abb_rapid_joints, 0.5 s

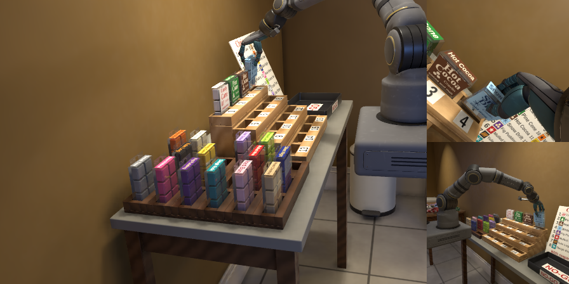R joints 72 46 45 74 -9 31 -41, 538 -359 1019, 13 -12 -98, 99 -5 13, 20, tips 13 23 104, 18 55 105, 4 56 105. Torso joints 572. Base. Camera 131 1097 1259, 35 -88 -32, -94 -33 -10
MoveAbsJ [72.2,46.4,44.8,73.7,-9.2,30.7,-41.3], vmax, fine, tool0;
g_MoveTo 20.3;
Set_thumb [13.2,22.9,104.3];
Set_index [18.2,55.4,105.2];
Set_middle [3.6,56.1,105.2];
Set_torso [572.5];
Set_base [0.0,0.0,0.0];

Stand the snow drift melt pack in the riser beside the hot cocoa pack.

MoveAbsJ [70.6,47.7,43.5,72.1,-9.5,32.4,-40.4], vmax, fine, tool0;
g_MoveTo 5.5;
Set_thumb [13.9,36.5,100.5];
Set_index [17.6,45.9,102.4];
Set_middle [3.6,51.8,103.0];
Set_base [0.0,0.1,0.0];
